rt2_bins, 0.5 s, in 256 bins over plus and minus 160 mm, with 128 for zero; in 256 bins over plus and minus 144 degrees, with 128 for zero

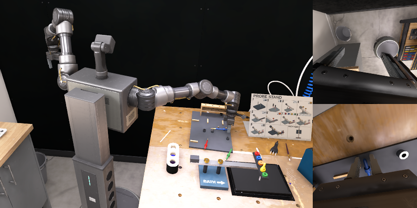R 527 -690 26, 1 -4 -100, -99 -17 0, 27. L 308 576 344, 0 0 -100, 0 -100 0, 110. Base. Camera -1000 -755 1083, 79 32 -51, 39 -92 2

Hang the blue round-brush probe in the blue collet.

0 128 128 129 128 128 128 242 128 128 128 128 128 128 0 128 128 128
